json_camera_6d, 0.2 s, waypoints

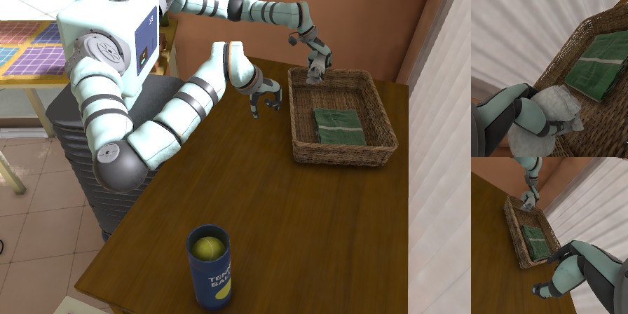R 78 -114 823, 7 68 73, 88 -39 27, 29, tips 13 10 105, 13 67 105, 5 36 62. L 290 -305 1166, 0 71 70, -97 -18 18, 18, tips 12 -20 105, 18 -51 106, 3 -51 106. Base. Camera 1514, 0 -71 -70
{"right": {"position": [0.078, -0.114, 0.823], "rotation": [-0.466, -0.623, 0.629, 0.882, -0.386, 0.271], "gripper": 0.029, "thumb": [0.013, 0.010, 0.105], "index": [0.013, 0.067, 0.105], "middle": [0.005, 0.036, 0.062]}, "left": {"position": [0.290, -0.305, 1.166], "rotation": [-0.255, 0.680, -0.688, -0.967, -0.179, 0.182], "gripper": 0.018, "thumb": [0.012, -0.020, 0.105], "index": [0.018, -0.051, 0.106], "middle": [0.003, -0.051, 0.106]}, "base": [0.000, 0.000, 0.000]}

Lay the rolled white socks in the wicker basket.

{"right": {"position": [0.078, -0.115, 0.823], "rotation": [-0.465, -0.621, 0.631, 0.882, -0.389, 0.267], "gripper": 0.029, "thumb": [0.013, 0.011, 0.105], "index": [0.013, 0.067, 0.105], "middle": [0.005, 0.037, 0.062]}, "left": {"position": [0.309, -0.245, 1.215], "rotation": [-0.304, 0.671, -0.676, -0.953, -0.214, 0.217], "gripper": 0.013, "thumb": [0.013, -0.022, 0.105], "index": [0.018, -0.049, 0.105], "middle": [0.004, -0.049, 0.105]}, "base": [0.001, 0.001, 0.001]}
